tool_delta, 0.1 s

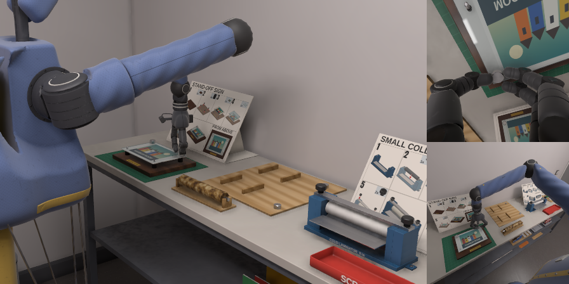R -124 707 2215, 0 100 0, -23 0 97, 17, tips 0 -21 158, 15 19 161, -15 18 161. Camera 766, 0 29 96, 100 -1 0

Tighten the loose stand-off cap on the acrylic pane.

R500499500500500500515t500491502i500506499m500507500
